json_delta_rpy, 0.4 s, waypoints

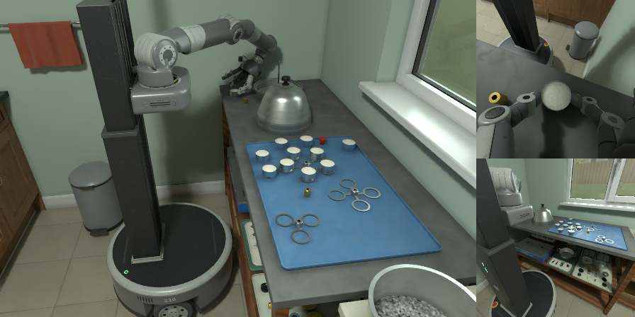R 402 489 815, -62 -22 -75, -34 94 0, 45, tips 0 -35 176, 30 126 156, 0 34 178, -30 126 156. Base. Camera 178 -1257 1508, 11 84 -54, 99 -14 -2

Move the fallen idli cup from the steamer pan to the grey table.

{"arm": {"position": {"x": 0.1, "y": 0.1, "z": 0.8}, "rotation": {"roll": 0.0, "pitch": -0.1, "yaw": 0.0}, "grip": 0.33, "thumb": {"thumb_x": 0.0, "thumb_y": -3.2, "thumb_z": 0.0}, "index": {"index_x": 0.0, "index_y": -0.3, "index_z": 0.3}, "middle": {"middle_x": 0.0, "middle_y": 3.2, "middle_z": 0.1}, "ring": {"ring_x": 0.0, "ring_y": -0.4, "ring_z": 1.0}}}
